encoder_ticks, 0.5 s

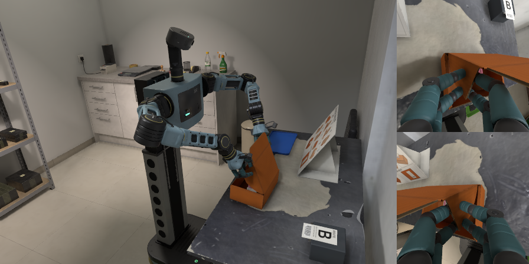R joints 104 56 -126 125 -116 34 -10, 451 -110 167, 37 43 -82, 9 -90 -43, 0, tips 18 -10 130, 19 1 127, -19 5 129, -19 -8 131. L joints 73 62 -93 125 -119 48 -20, 450 110 168, 38 -43 -82, -9 -90 43, 0, tips 18 10 131, 19 -2 128, -19 -6 129, -19 7 131. Torso joints 722. Base. Camera 852 -1106 856, -49 77 -41, 86 51 -7
3236,2682,610,3465,727,2430,1938,0,18,-10,130,19,1,127,-19,5,129,-19,-8,131,2883,2750,995,3472,696,2589,1825,0,18,10,131,19,-2,128,-19,-6,129,-19,7,131,722,0,0,2048

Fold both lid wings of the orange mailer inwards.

3051,2746,684,3533,333,2458,2124,0,19,21,110,19,-33,97,-19,-34,95,-19,34,94,2785,2784,968,3534,394,2521,1961,0,19,-24,107,19,32,102,-19,32,96,-19,-35,91,722,0,0,2048
